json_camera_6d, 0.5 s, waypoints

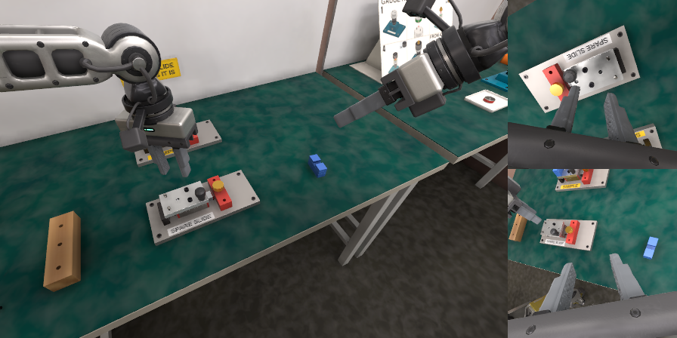R 154 -88 386, -62 32 72, 61 -37 70, 45. L -151 -2 458, 4 71 71, -98 -10 16, 33. Base. Camera 1287, 0 -69 -73
{"right": {"position": [0.154, -0.088, 0.386], "rotation": [-0.492, -0.870, -0.034, 0.613, -0.374, 0.696], "gripper": 0.045}, "left": {"position": [-0.151, -0.002, 0.458], "rotation": [-0.185, 0.699, -0.691, -0.982, -0.104, 0.157], "gripper": 0.033}, "base": [0.000, 0.000, 0.000]}

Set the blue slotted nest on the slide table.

{"right": {"position": [0.170, -0.054, 0.513], "rotation": [-0.300, -0.953, 0.038, 0.904, -0.271, 0.331], "gripper": 0.045}, "left": {"position": [-0.246, -0.018, 0.471], "rotation": [0.451, 0.550, -0.703, -0.878, 0.414, -0.240], "gripper": 0.033}, "base": [-0.001, 0.000, 0.000]}
